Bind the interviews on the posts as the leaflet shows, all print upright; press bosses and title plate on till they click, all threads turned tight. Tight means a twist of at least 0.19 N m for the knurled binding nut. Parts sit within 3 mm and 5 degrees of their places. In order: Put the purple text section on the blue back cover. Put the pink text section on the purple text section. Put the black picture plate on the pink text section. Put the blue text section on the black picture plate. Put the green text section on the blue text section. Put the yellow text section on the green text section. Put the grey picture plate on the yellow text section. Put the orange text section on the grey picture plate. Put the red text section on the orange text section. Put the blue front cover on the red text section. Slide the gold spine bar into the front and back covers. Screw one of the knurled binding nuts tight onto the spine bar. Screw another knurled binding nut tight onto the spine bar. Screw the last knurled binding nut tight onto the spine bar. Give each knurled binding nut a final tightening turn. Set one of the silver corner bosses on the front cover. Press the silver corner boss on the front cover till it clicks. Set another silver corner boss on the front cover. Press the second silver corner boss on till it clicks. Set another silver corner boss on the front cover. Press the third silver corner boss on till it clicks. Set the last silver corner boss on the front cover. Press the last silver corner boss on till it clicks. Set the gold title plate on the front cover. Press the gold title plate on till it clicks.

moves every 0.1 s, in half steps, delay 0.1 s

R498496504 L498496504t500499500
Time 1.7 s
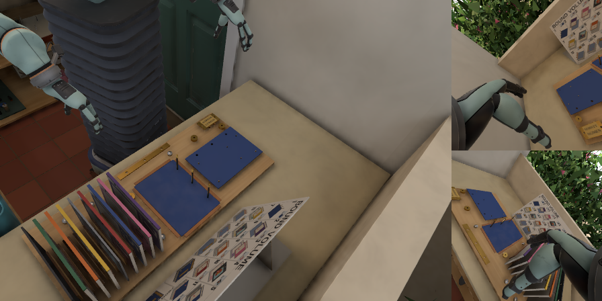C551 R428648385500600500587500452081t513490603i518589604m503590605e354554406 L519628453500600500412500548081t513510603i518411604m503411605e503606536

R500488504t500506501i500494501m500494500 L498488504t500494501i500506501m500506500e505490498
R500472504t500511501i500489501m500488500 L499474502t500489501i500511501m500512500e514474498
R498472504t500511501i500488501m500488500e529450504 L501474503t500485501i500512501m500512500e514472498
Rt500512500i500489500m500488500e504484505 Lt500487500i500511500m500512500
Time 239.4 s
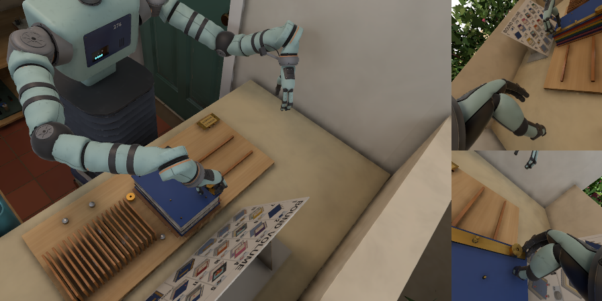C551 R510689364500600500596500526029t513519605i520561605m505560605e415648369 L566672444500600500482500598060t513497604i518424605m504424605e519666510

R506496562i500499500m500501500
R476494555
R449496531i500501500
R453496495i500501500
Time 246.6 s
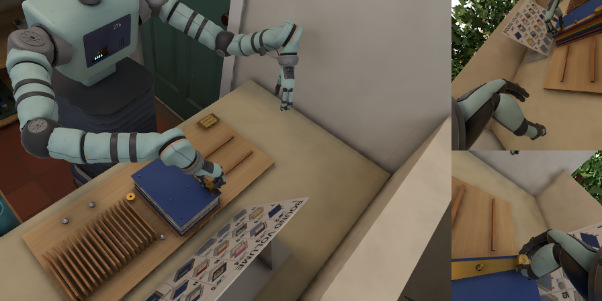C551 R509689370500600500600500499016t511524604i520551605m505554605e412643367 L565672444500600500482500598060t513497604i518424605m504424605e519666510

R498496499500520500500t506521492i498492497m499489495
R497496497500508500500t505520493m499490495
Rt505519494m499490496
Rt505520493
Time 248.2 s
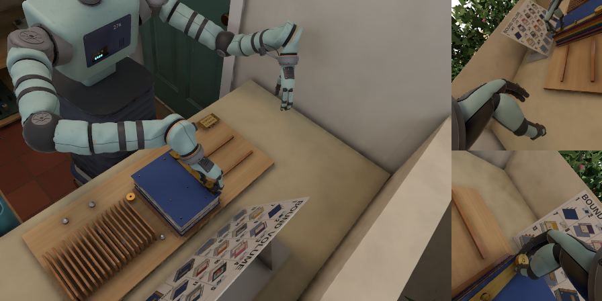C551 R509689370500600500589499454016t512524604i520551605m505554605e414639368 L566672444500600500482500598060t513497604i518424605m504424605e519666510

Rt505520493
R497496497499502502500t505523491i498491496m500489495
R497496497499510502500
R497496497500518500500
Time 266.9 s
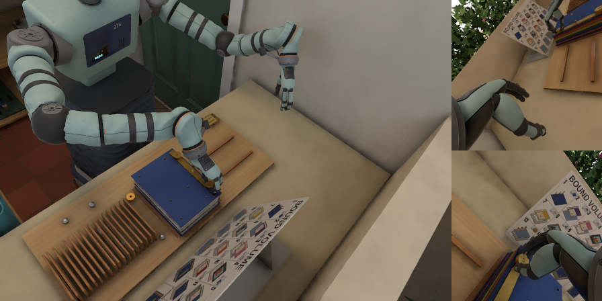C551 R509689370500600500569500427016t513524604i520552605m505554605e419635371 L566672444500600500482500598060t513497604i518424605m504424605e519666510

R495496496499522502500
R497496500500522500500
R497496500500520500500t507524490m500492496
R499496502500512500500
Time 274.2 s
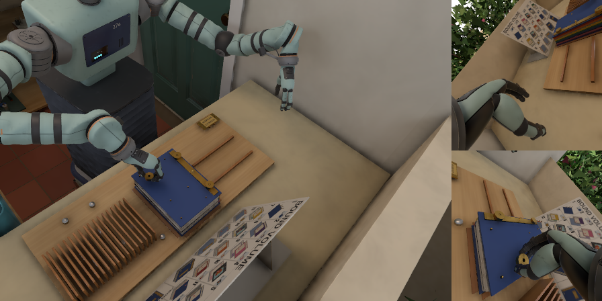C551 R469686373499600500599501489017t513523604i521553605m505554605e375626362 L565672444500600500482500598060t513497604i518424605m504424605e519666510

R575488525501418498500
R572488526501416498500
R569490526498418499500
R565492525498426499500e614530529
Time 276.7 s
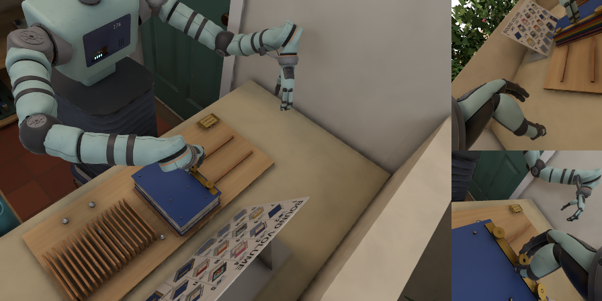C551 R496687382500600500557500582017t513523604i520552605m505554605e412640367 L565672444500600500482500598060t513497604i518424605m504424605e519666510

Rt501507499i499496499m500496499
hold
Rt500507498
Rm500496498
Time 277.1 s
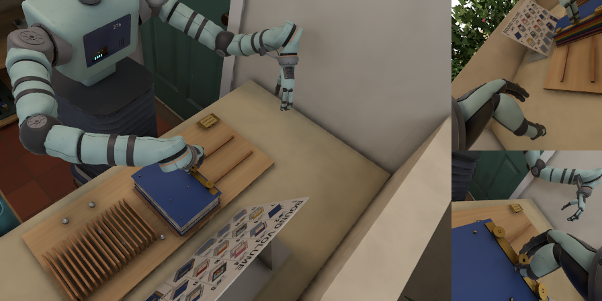C551 R496687382500600500557500582018t513523605i520553605m505554606e412640367 L565672444500600500482500598060t513497604i518424605m504424605e519666510

hold
R496498502
hold
R497496500
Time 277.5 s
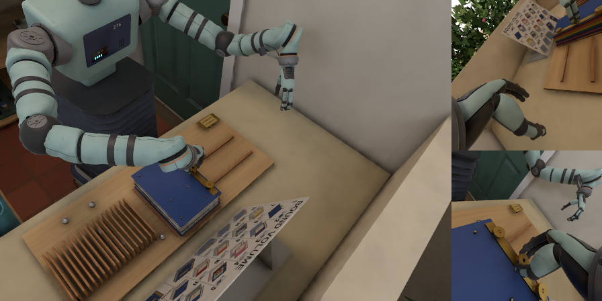C551 R496688382500600500557500582018t513523604i520553605m505554605e412640367 L566672444500600500482500598060t513497604i518424605m504424605e519666510

hold
hold
R497500500t500510497i499494498m500494498
R497504500t500511497
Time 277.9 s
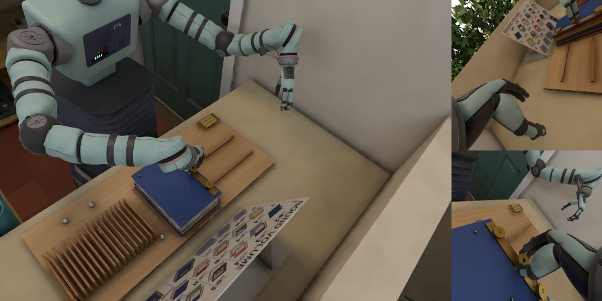C551 R496687382500600500557500582018t513523604i520553606m505554605e412640367 L566672444500600500482500598060t513497604i518424605m504424605e519666510

hold
R499500502498504499500
R499500502498528499500t501512497i499493498m500493497
R497498500500554500500t501510498i499494499m500493498
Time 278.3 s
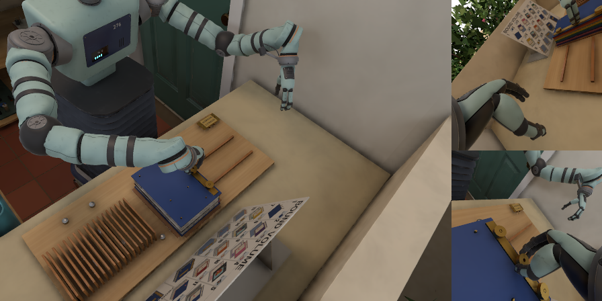C551 R496689382501600500558500581017t513524604i520553605m505554605e412641367 L566672444500600500482500598060t513497604i518424605m504424605e519666510

R497498500501564498500t501512497i499494498
R499498502501566498500t501513496i499493498m499492497e471466492
R499498502500566500500t502515495i499492497m499491496
R499498502500566500500
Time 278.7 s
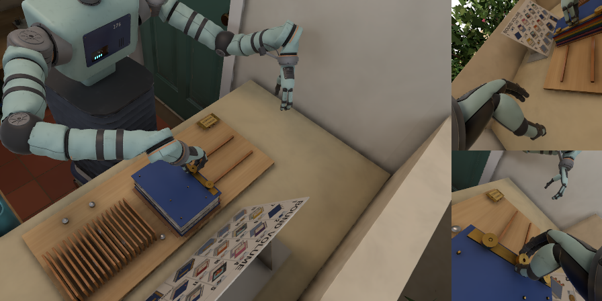C551 R496689382501600499588500548017t512524604i520552605m506554605e404635364 L565672444500600500482500598060t513497604i518424605m504424605e519666510

R499498502500566500500m500492497
R499496502500566500500
R497496500498566499500
R499496502498566499500
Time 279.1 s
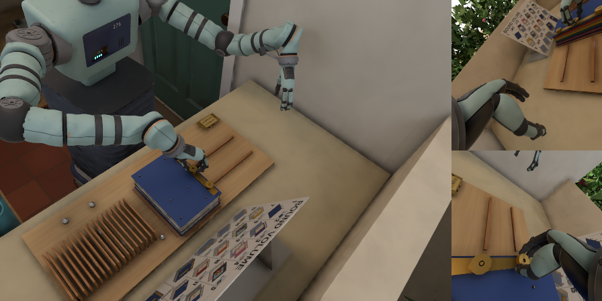C551 R497689382500600499600500499016t513524604i521552605m505554605e403626365 L566672444500600500482500598060t513497604i518424605m504424605e519666510

R499496502500566500500
R499496502500562500500
R499498502500538500500
hold
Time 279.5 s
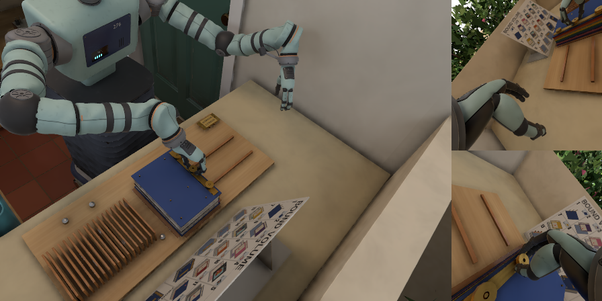C551 R497689382500600499588500452016t513524604i521552605m506554605e409623367 L566672444500600500482500598060t513497604i518424605m504424605e519666510

R497496500500502500500
hold
hold
R497496500501496498500t501508498i499496499m500496498
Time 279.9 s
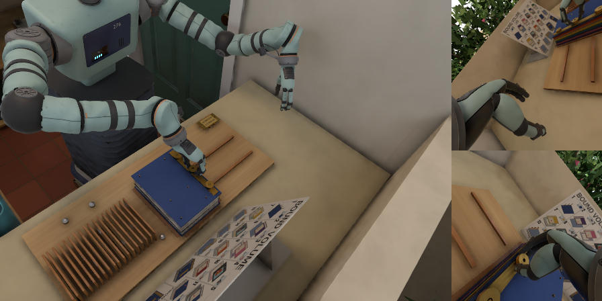C551 R497689382500600499585500447016t513524604i521552605m506554605e410623368 L566672444500600500482500598060t513497604i518424605m504424605e519666510

R497496497503486500500t499500500i500500501m500499500
R497496497502450501500t500499500i500501500m500501500
R496498499502416501500t500499500i500501500m500502500
R496498499501402498500t500499500i500502499m500503500
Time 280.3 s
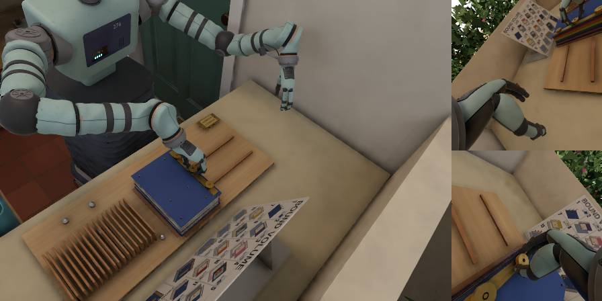C551 R497689382499600500593501464019t513522604i521553606m506555605e407624366 L566672444500600500482500598060t513497604i518424605m504424605e519666510

R498498499501406498500t499498500i500502500m500503500
R505496488501440498500t499497500i500502499m500503500
R509496476501478498500t500499500
R514498486
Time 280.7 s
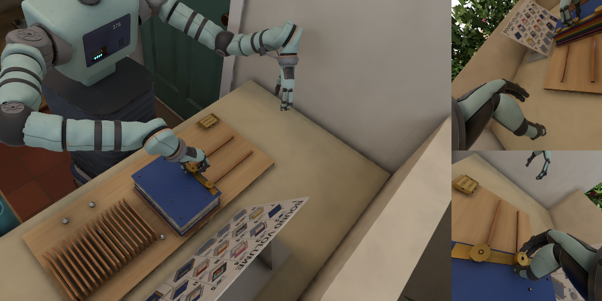C551 R497689380499600500597501525024t513521604i521557606m506558605e404630364 L565672444500600500482500598060t513497604i518424605m504424605e519666510

R519498505t500499500i499502500m500501500
R506498533
R486496555
R463496545i500501500e478482495
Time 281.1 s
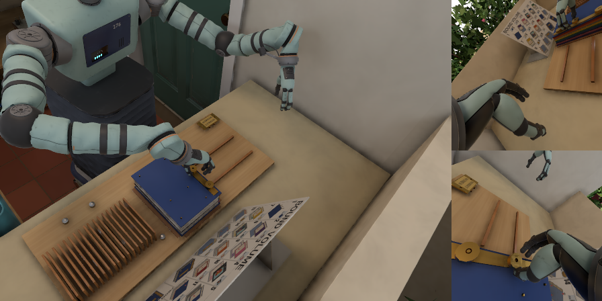C551 R500689381499600500597501526030t509517604i521558605m506560605e406631365 L565672444500600500482500598060t513497604i518424605m504424605e519666510

R449496518t506507500e459486490
R466496485t502503500e471502492
R495498462e494510498
R508498447500500500500m499496499
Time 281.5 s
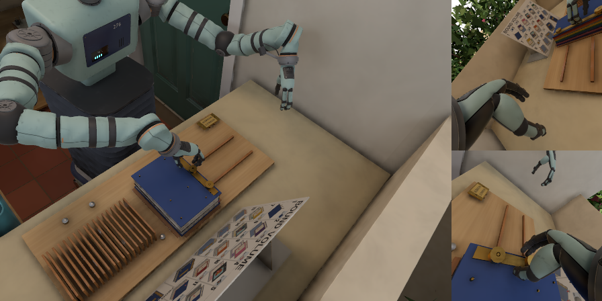C551 R492689385500600500596500526029t513519604i520559605m506563606e400628364 L565672445500600500482500598060t513497604i518424605m504424605e519666511

R512500445m498491498
R524500473i498495500m498492498
R537498515i497492500m500498500
R523494547i499498500m500501500
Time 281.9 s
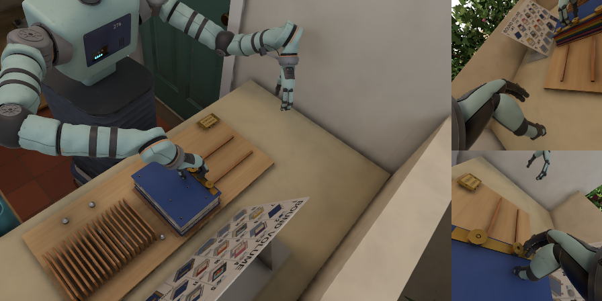C551 R497689376500600500596500527028t513519604i521561605m505559605e403631364 L566673444500600500482500598060t513497604i518424605m504424605e519666510

R495496566
R465496546
R448494517t506507500
R464496484t502503500
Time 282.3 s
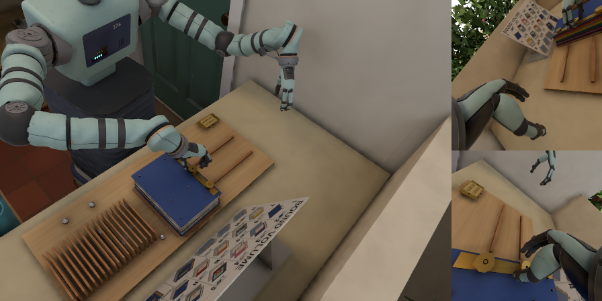C551 R496689386500600500596500526030t511517605i520559605m505559605e404629365 L565672444500600500482500598060t513497604i518424605m504424605e519666510

R495498459t500501500e494506498
R509500445e507510501
R512500445m498491499
R523500472m499493499
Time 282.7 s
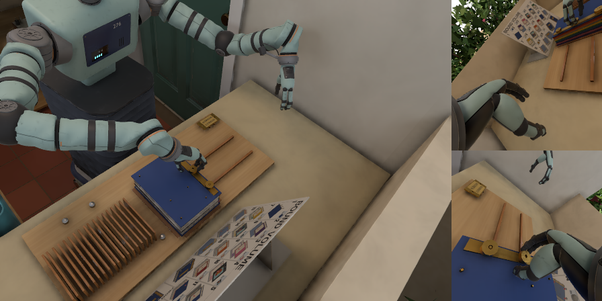C551 R494689380500600500596500527032t513520605i521564606m506564606e401629364 L566672445500600500482500598060t513497604i518424605m504424605e519666511

R537498515i499493499m500498500
R523496547i500498500m500501500
R495496566
R464496548t503501500i500501500
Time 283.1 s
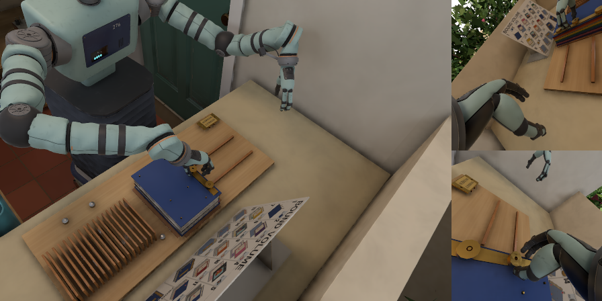C551 R500689380500600500596500526028t510518605i520559605m505559605e406630365 L565672444500600500482500598060t513497604i518424605m504424605e519666510

R448494517t507506500
R466496482t502503500
R495498459
R509500445
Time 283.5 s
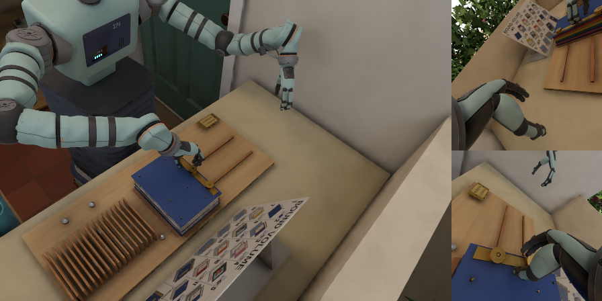C551 R492688385501600500596500527030t513519605i520560605m506563606e400628364 L565672444500600500482500598060t513497604i518424605m504424605e519666511

R510500444m499491498e512510502
R523500475i498494500
R539498516i498492500m500498500
R523494547i500498500m500501501
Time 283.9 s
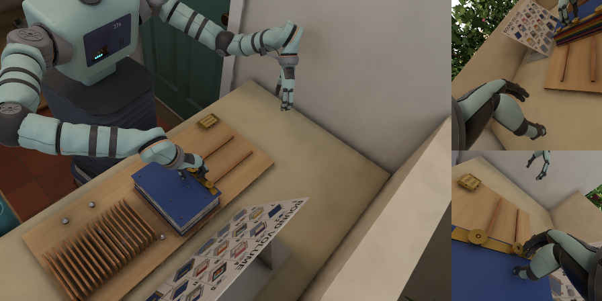C551 R497689376500600500596500527028t513519605i520561605m505559605e403630364 L566672444500600500482500598060t513497604i518424605m504424605e519666510

R494496565
R465496546m500501500
R448496517t506507500i500501500
R463496482
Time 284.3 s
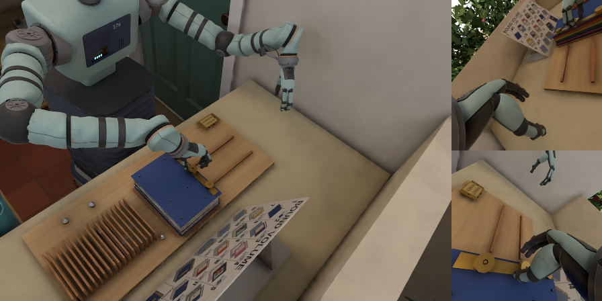C551 R496689386500600499596500526030t511517605i520559605m505560606e404628365 L565672444500600500482500598060t513497604i518424605m504424605e519666510

R493498458t501501500
R509500445
R512500445m498491498
R524500473i498494499m499492498
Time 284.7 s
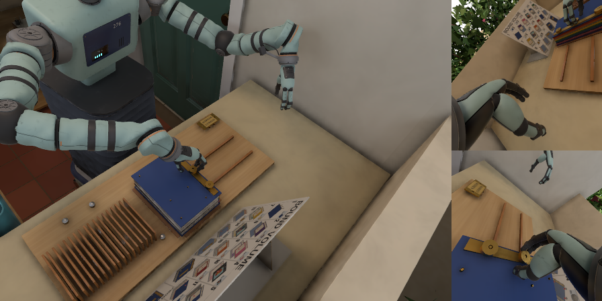C551 R494689380500600500596500527033t513520605i521565606m506565606e401629364 L566672445500600500482500598060t513497604i518424605m504424605e519666511

R537498515i498492499m500498500e548502514
R523496547i500498499e537490512
R496494564m500502501
R465494546i501501500m500501500
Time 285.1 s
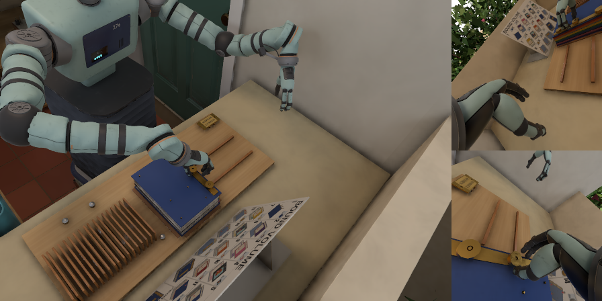C551 R500689380500600500596500526028t511517605i519559605m505558605e406629365 L565672444500600500482500598060t513497604i518424605m504424605e519666510

R448494517t506507499
R464498484
R495498459t500501499
R509498445t499499500
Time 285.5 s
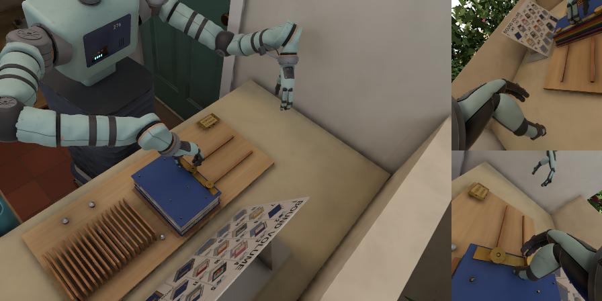C551 R492689385501600500596500527029t513520604i520560605m506563606e400627364 L565672444500600500482500598060t513497604i518424605m504424605e519666510

R510502444m499492498
R524500473m499493498
R537498515i498493499m500498500
R522496549i499498500m500500501e534492512
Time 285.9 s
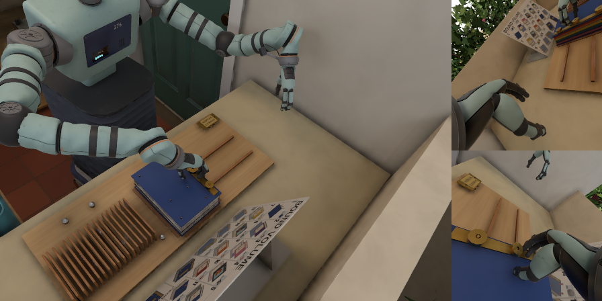C551 R497689376500600500596500527029t513519604i521561605m505559605e403630364 L566672444500600500482500598060t513497604i518424605m504424605e519666510

R494496565e511480506
R465494546m500501500
R449496515t506507500
R466496482
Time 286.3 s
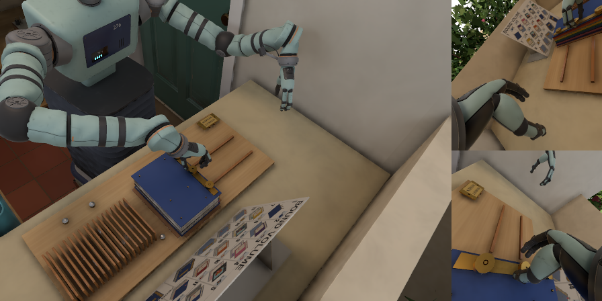C551 R496689386500600499596500526031t511516605i520559605m505559606e404626365 L565672444500600500482500598060t513497604i518424605m504424605e519666510

R495498459t501501500
R508500447
R507500444m498492498
R500500459m499493498
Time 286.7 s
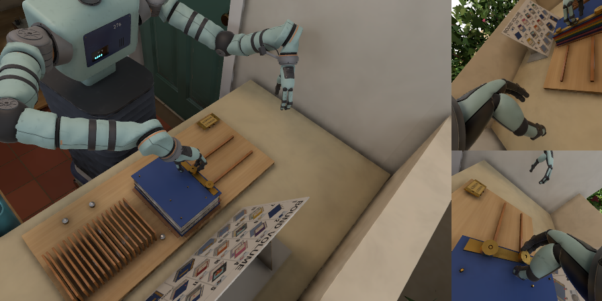C551 R494689380500600500596500527033t513519605i521564606m506564606e401628364 L566672445500600500482500598060t513497604i518424605m504424605e519666510

R496496483i499492499m500498500
hold
Ri500499500m500501501
R500498503i500501500m500501500
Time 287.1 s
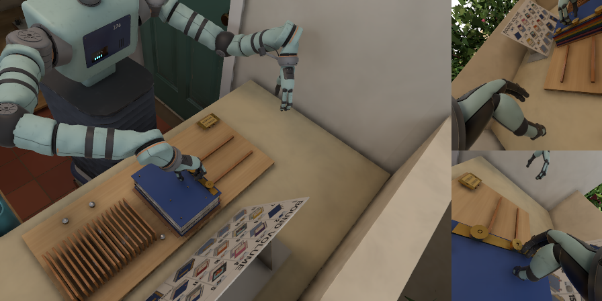C551 R494689374500600500596500526027t513519604i520559605m505559605e401629364 L565672444500600500482500598060t513497604i518424605m504424605e519666510

hold
hold
hold
R523496516i500501500m500501500
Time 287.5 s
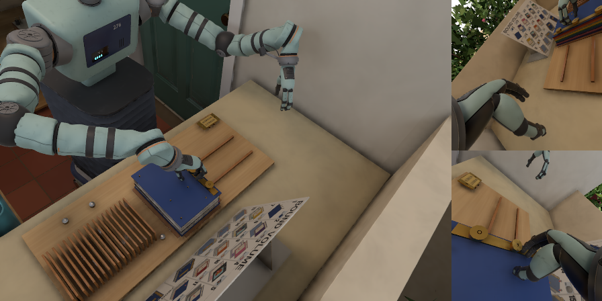C551 R495689375500600500596500526028t513519604i520559605m505560605e401629364 L566672444500600500482500598060t513497604i518424605m504424605e519666510

R543496536
R525496554
R490496562e511480506
R460496542
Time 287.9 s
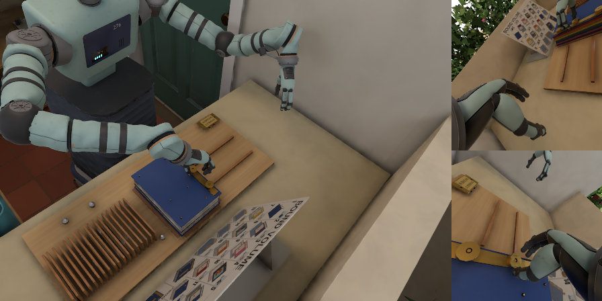C551 R500689381500600500596500526033t509515605i520560605m505560605e407629366 L566673444500600500482500598060t513497604i518424605m504424605e519666510

R447494514t506508500
R467496481t502503500
R497498459t500501500
R509500445m499496499
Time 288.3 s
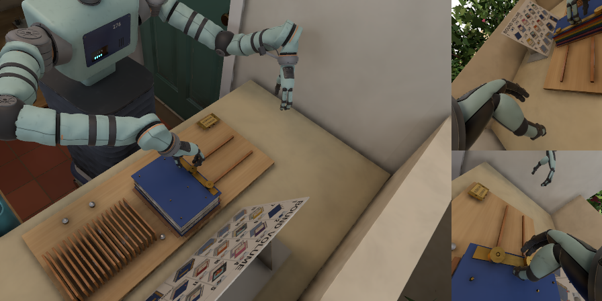C551 R492688385501600500596499527031t513519605i520560605m506564606e401626364 L565672445500600500482500598060t513497604i518424605m504424605e519666511

R512500448m499492499
R525500479500500500500i498494500m500495499
R538498520m500499500
R521494551i500498500
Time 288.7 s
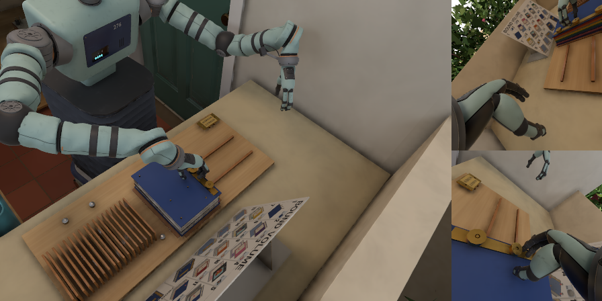C551 R497689376500600500596500527029t513519605i520561605m505560605e403629364 L566672444500600500482500598060t513497604i518424605m504424605e519666510

R492494563e506480505
R462496544e481476498
R447496514t506507500i500501500e464488491
R467498481t502503500
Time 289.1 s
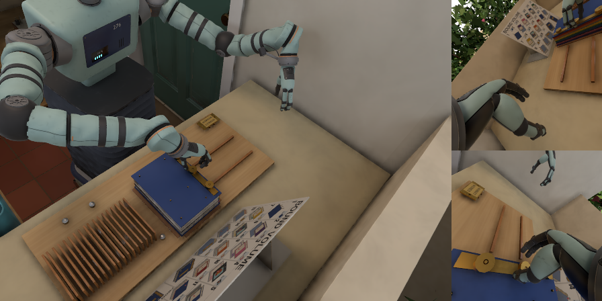C551 R496689386500600500596500527031t511516605i520559605m505560605e404625365 L565672444500600500482500598060t513497604i518424605m504424605e519666510

R496498458t501501500
R509500445
R512500448t500499500m499492499
R526498478i499494499m500494499
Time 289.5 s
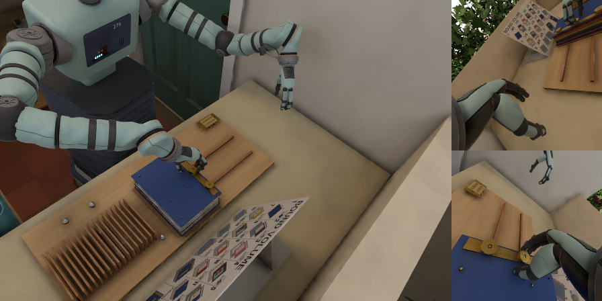C551 R494689380500600500596500527033t513519605i521565606m506564606e401627364 L566672445500600500482500598060t513497604i518424605m504424605e519666510

R539498519i499494499m500499500
R521496551i500498500
R491496562
R462494544i500501500
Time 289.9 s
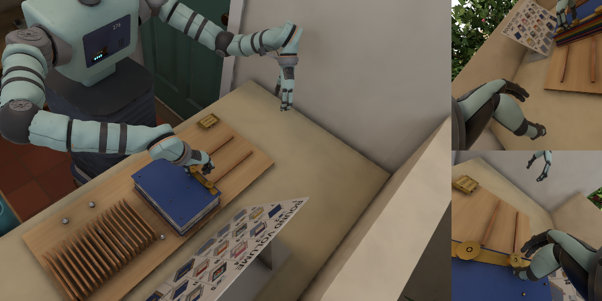C551 R500689381500600500596500527031t510516605i520559605m505559605e407628366 L565672444500600500482500598060t513497604i518424605m504424605e519666510

R447496514t506507500e465484492
R467496481t502503500
R497498459
R509500445
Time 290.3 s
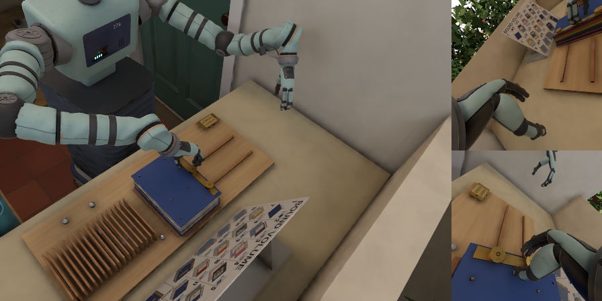C551 R492688385501600500596499527031t513518605i520560605m506563606e401624364 L565672444500600500482500598060t513497604i518424605m504424605e519666510

R512500448t499500500m498492498
R526498478i498494499m499494498
R539498519i499494500m500499500
R521496551i500498500
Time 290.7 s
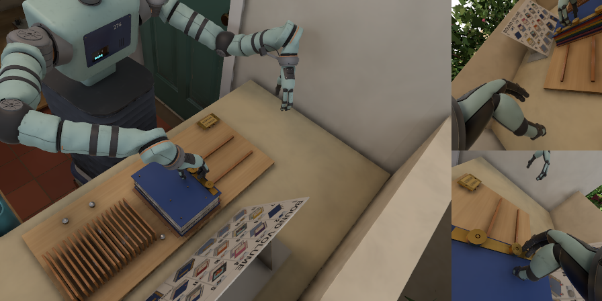C551 R497689376500600500596500527029t513519605i520561605m505559605e404628365 L566672444500600500482500598060t513497604i518424605m504424605e519666510

R492494563
R462496544t504502500
R447496514t507507499i500501500
R467498481t503503499
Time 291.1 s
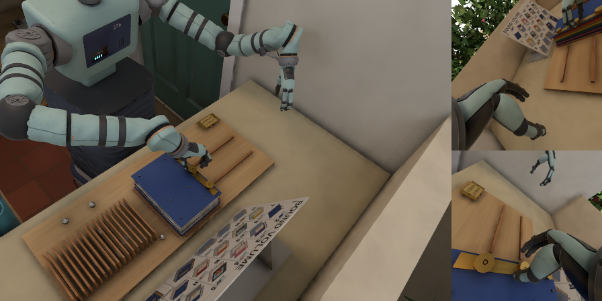C551 R496689386500600500596500527031t511516605i520559605m505560606e404625365 L565672444500600500482500598060t513497604i518424605m504424605e519666510

R497498459t500501500
R509498445m499497499e506514499
R510500446m498492498e512510502
R513500475i498494499e517508504
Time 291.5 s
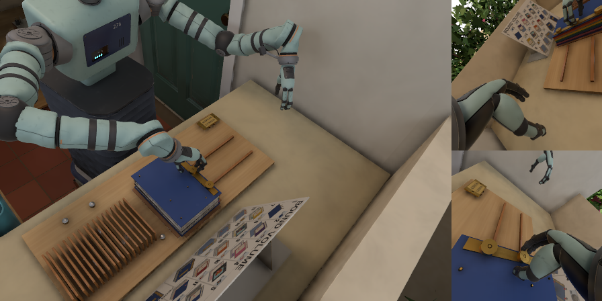C551 R494689380500600500596500527033t513519605i521565606m506564606e401626364 L566672445500600500482500598060t513497604i518424605m504424605e519666510

R515498510i499493500m500499500
R509496530498496499500i500498500
R499496536498490499500
R495498525500474500500i500501500
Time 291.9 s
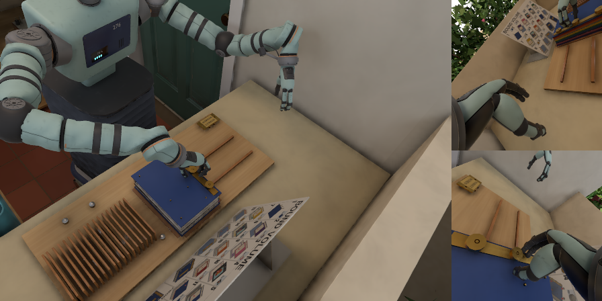C551 R497689379500600500596500528028t513519605i520559606m505560605e404627365 L565672444500600500482500598060t513497604i518424605m504424605e519666510

R496500507500462500500
R497498500500472500500
hold
hold
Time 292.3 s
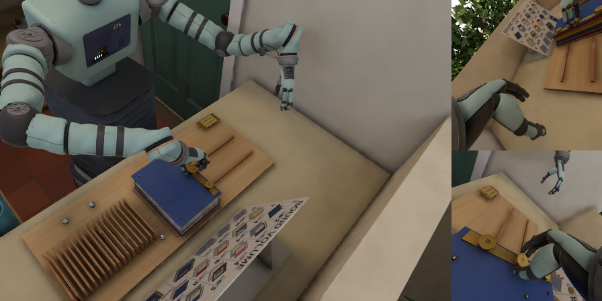C551 R497689382500600500588500548029t513519605i520560606m505560605e405631365 L566672444500600500482500598060t513497604i518424605m504424605e519666510

hold
hold
R499498502t500504500i500496500m500497500
R499500502500502500500t500506500i500494500m500495500
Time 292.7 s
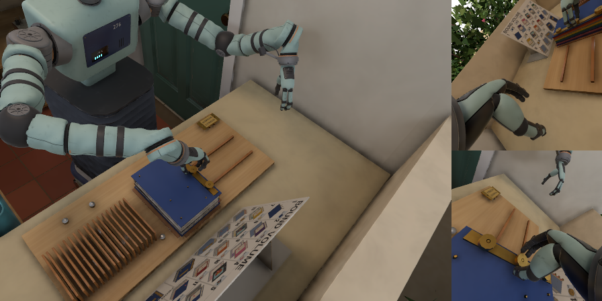C551 R497689382500600500588500548029t513519605i520560606m505560605e405631365 L565672444500600500482500598060t513497604i518424605m504424605e519666510

Rt500506500m500495500
R499496502500504500500t500501500i500495500m500494500
R499496502500520500500t500506498i500498499m500498499
R499496502500538500500t501516495i499494498m500495497
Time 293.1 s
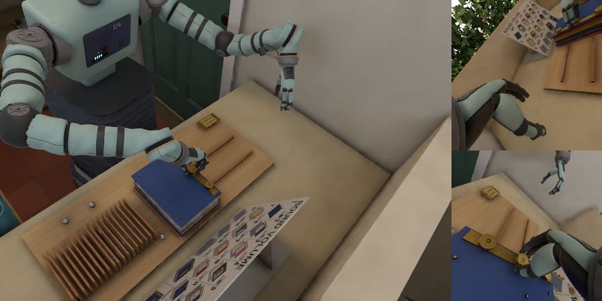C551 R497689382500600500589500546020t513522605i520555606m505555606e405631365 L565672444500600500482500598060t513497604i518424605m504424605e519666510

R497496503500546500500t503525491i498490496m500491495
R499496502500548500500t503525490i498489496m499490495e510458510
R500496503500548500500t504525490i498488496m499488495
R500494503500546500500t503518494i499492497m499492497
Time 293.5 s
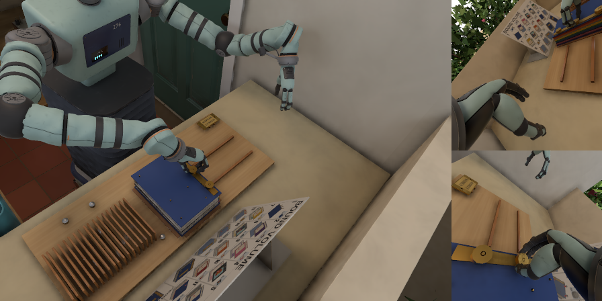C551 R496690382500600500599500516017t512524604i520553605m506554605e405623366 L565672444500600500482500598060t513497604i518424605m504424605e519666510

R500494503500542500500t503519493i498491497m500491496
R499496502498540499500t504522492i498490497m500490496
R499496502498538499500t505525490i498489496m500489495
R499494502500536500500m500489496
